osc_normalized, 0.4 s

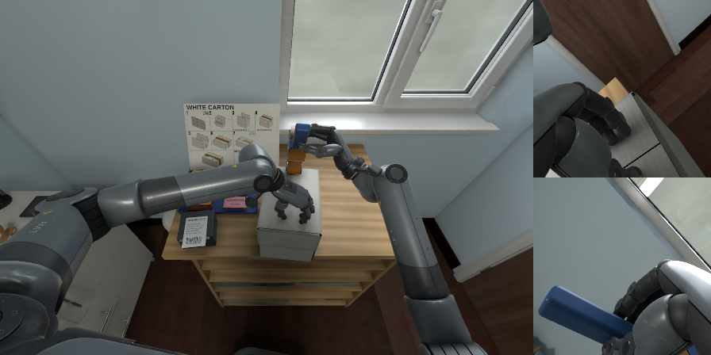R 600 -4 405, -4 100 1, 92 3 38, 17, tips 18 28 124, 25 59 124, 6 62 124, -14 66 120. L 486 -5 209, 0 -1 -100, -5 100 -1, 35, tips 18 -23 123, 26 -75 124, 6 -76 124, -15 -78 121. Base. Camera 126 12 770, 66 11 -74, 16 -99 0

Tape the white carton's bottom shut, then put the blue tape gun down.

[-0.125, -0.004, -0.006, 0.000, -0.006, -0.002, 0.97, -0.007, 0.000, 0.000, 0.000, 0.000, 0.000, 0.000, 0.000, 0.000, 0.000, 0.000, 0.000, 0.000, 0.000, 0.000, 0.000, 0.000, 0.000, 0.10, 0.000, 0.000, 0.000, 0.000, 0.000, 0.000, 0.000, 0.000, 0.000, 0.000, 0.000, 0.000, 0.000, 0.000, 0.000]
